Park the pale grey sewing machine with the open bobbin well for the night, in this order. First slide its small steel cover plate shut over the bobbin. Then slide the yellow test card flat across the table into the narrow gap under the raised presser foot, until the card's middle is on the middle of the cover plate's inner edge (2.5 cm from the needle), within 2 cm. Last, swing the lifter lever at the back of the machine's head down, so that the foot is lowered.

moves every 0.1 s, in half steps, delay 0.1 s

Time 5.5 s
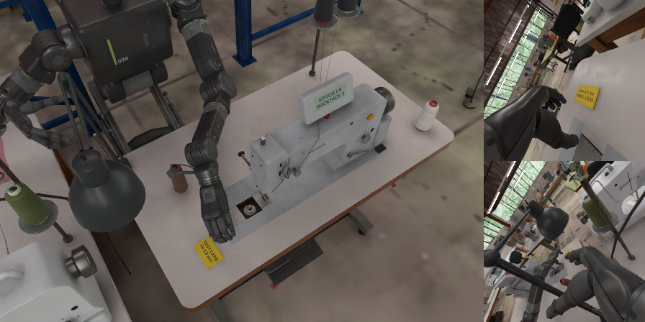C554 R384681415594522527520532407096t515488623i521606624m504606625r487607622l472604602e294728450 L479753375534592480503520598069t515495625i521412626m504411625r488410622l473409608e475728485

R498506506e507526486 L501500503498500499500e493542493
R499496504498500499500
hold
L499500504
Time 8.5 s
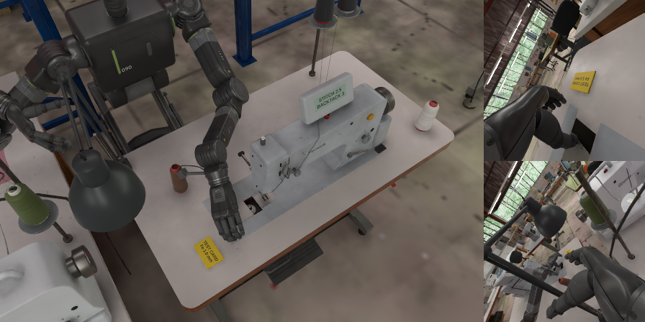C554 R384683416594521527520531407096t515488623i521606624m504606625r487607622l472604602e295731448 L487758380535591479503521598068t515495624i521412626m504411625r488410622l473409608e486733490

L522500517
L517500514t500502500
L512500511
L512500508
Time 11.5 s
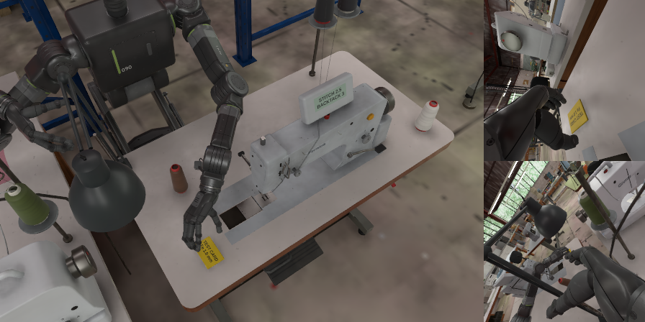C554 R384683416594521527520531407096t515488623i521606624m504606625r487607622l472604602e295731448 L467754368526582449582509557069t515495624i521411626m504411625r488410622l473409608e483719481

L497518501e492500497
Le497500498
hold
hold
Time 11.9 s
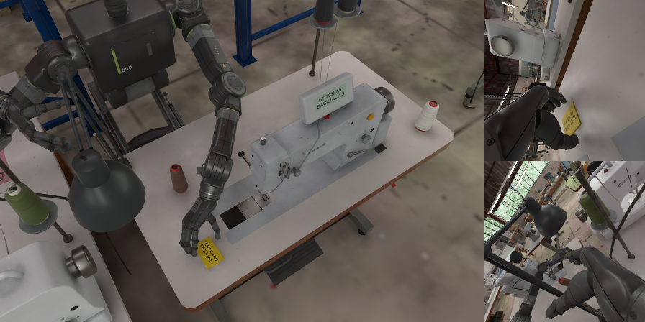C554 R384683416594521527520531407096t515488623i521606624m504606625r487607622l472604602e295731448 L466758367525582448584509554069t515495624i521411626m504411625r488410622l473409608e482719480

L501498503
L497498505
L493500507
L494504508e508496503
L498508506e506494502
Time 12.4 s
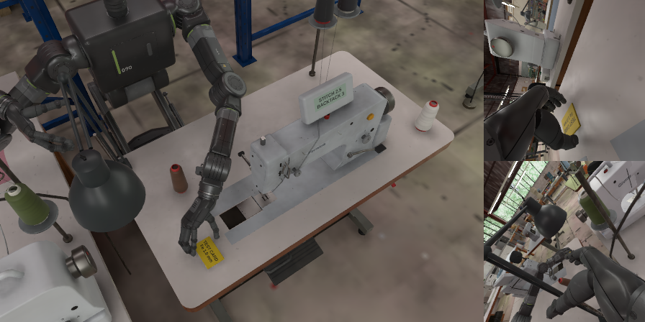C554 R384683416594521527520531407096t515488623i521606624m504606625r487607622l472604602e295731448 L465759368525582448584508554069t515495624i521411626m504411625r488410622l473409608e483719481

L501508503e503494499
L499510502e496498499
L502496501e498500499
Le497504501
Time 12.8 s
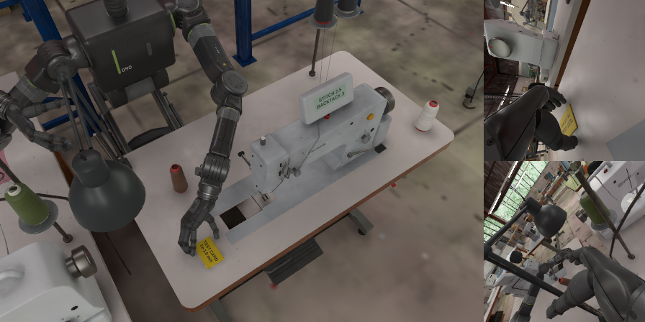C554 R383683416594521527520531407096t515488623i521606624m504606625r487607622l472604602e295731448 L465760368526582448584508554069t513496624i521411626m504411625r488410622l473409608e484718481

Lt502499501
hold
hold
L499498504
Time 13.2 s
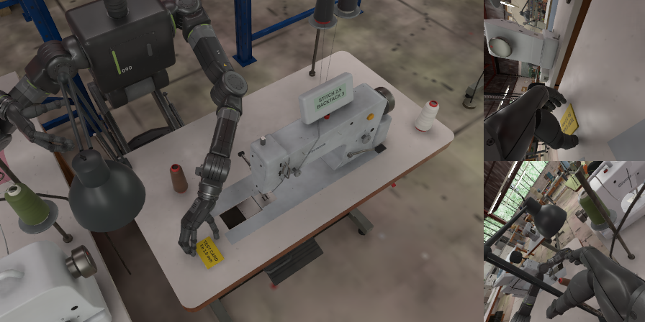C554 R384683416594521527520531407096t515488623i521606624m504606625r487607622l472604602e295731447 L465759368525582448584508554069t514495625i521411626m504411625r488410622l473409608e484719481

Lt501500500
L501500503
L501502503e500494500
Lt502500499
hold
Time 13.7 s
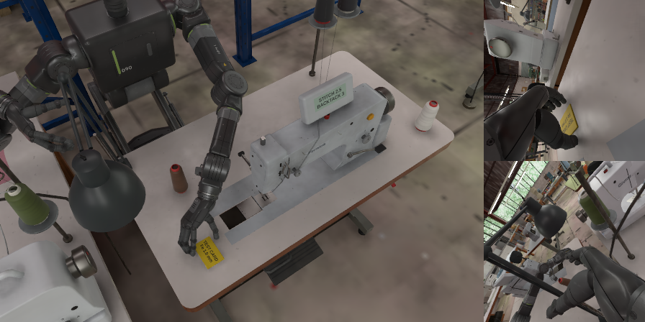C554 R384683416594521527520531407096t515488623i521606624m504606625r487607622l472604602e295731447 L465760368525582448584508554069t514495624i521411626m504411625r488410622l473409608e484718481

hold
Lt503500500
Lt503496501m500501501r500501500l500501500
Lt502491501i500506500m500507500r500507500l500506501
Lt502486501i500511500m500512500r500512500l500511501
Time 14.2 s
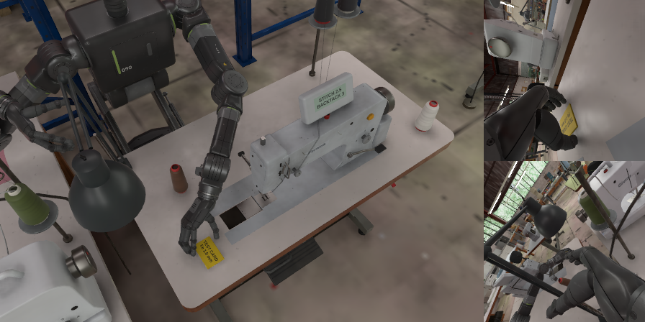C554 R384683416594521527520531407096t515488623i521606624m504606625r487607622l472604602e295731448 L465760368526582448584508554065t513494624i521413626m504413626r488413622l473412609e484718481

Li500511500m500512500r500512500l500512500
Lt502490500i500512500m500512500r500512500l500510500
Lt502491500i500513500m500512500r500512500l500510500
Lt502501500i500501500m500499500r500504500l500504500
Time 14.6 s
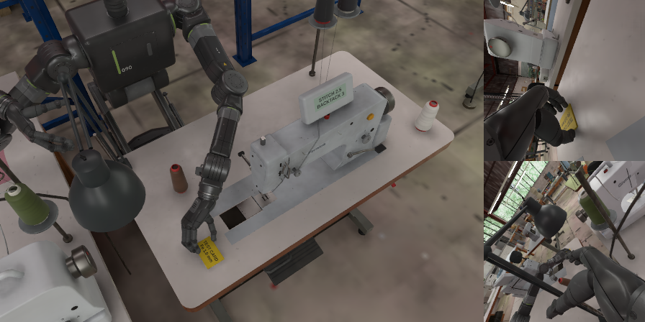C554 R384683416594521527520531407096t515488623i521606624m504606625r487607622l472604602e295731448 L465759368525582448584508554039t513483625i521427626m504430626r488429622l473426610e484718481

Lt502493499i500505499m500501499r500505500l500506500
Lt502489498i500507498m500504499r500504500l500505500
Lt502488498
Lt502489498i500508499r500503500l500503500
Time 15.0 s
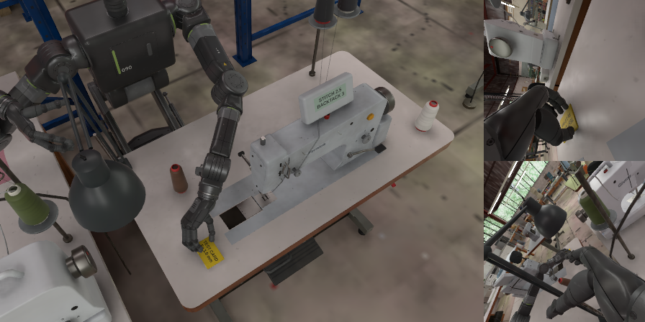C554 R384683416594521527520531407096t515488623i521606624m504606625r487607622l472604602e295731448 L465759368525582448584509554033t513479624i521428626m504434625r488435622l473433610e484718481

hold
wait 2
L509500504500494500500
L522498507500486500500
L543496512500476500500
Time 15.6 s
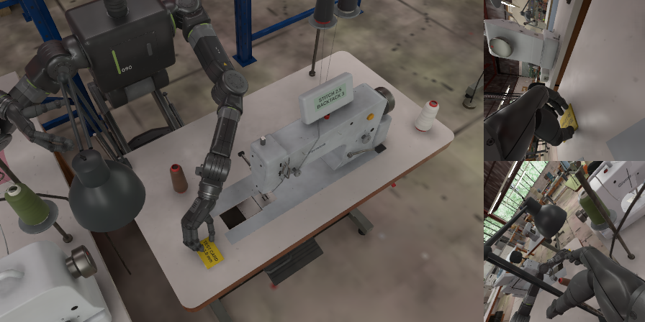C554 R384683416594521527520531407096t515488623i521606624m504606625r487607622l472604602e295731448 L466759368526582448582509556032t513478624i521427626m504435625r488436622l472434610e486718482

L558494515502468501500
L565492518502462501500
L565492518503460499500t502492499i500508498
L563492518501460498500t502496499i500506498m500499500
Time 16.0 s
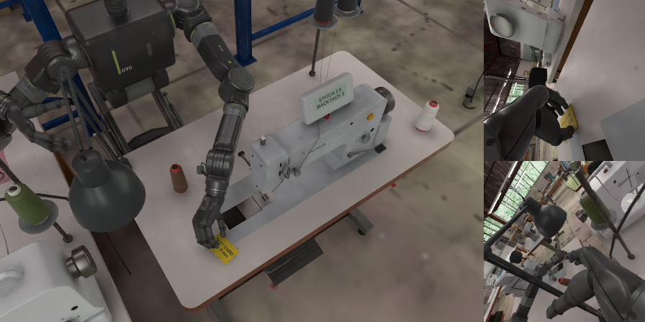C554 R384683416594521528520531407096t515488623i521606624m504606625r487607622l472604602e295731447 L477759371536582457568509573032t514478624i521427626m504435625r488436622l472434610e492718485

L558494518501460498500t502497500i500505499
L557496519501460498500
L553498522502460497500m500499500
L551496528502460497500
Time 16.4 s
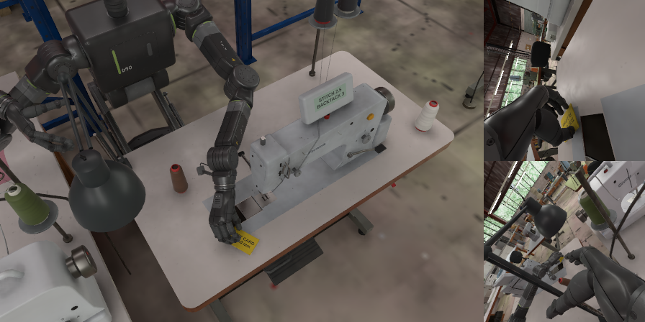C554 R384683416594521527520531407096t515488623i521606624m504606625r487607622l472604602e295731448 L490758375548582469545507589033t515479624i521428626m504434625r488436622l472434610e494718487

L546496536502460497500t501495499i500505499
L539496546501462498500t500496499
L529498554501464498500t500495499e519504518
L522498556501468498500t501494499
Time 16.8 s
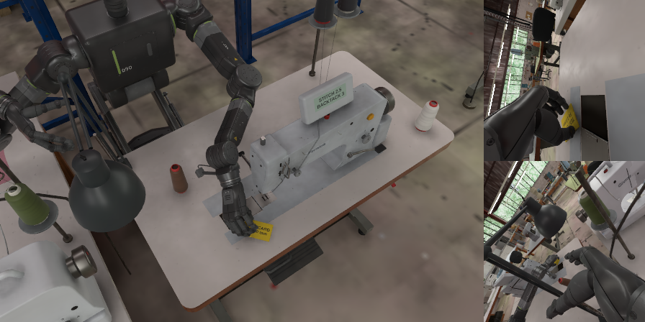C554 R384683416594521528520531407096t515488623i521606624m504606625r487607622l472604602e295731448 L499758383555582484520505598033t515479624i522429626m504433625r488436622l472434610e498720491

L512496554501476498500t501492499i499506499m500501500
L504500551503480499500t501491499
L498498545503484499500t501490498i499507498
L493498539502488501500t501489498i500508498m500501500
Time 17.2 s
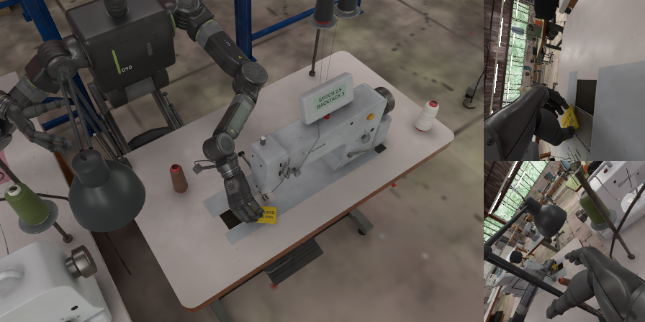C554 R384683416594521528520531407096t515488623i521606624m504606625r487607622l472604602e295731448 L501758394558582495503504600032t514478624i521428626m504434625r488436622l472434610e501721495

L491498535500492500500t501492498
L490498529500494500500t501496499i500506499m500499500
L490500525500494500500t501497499
L495502518496496499500
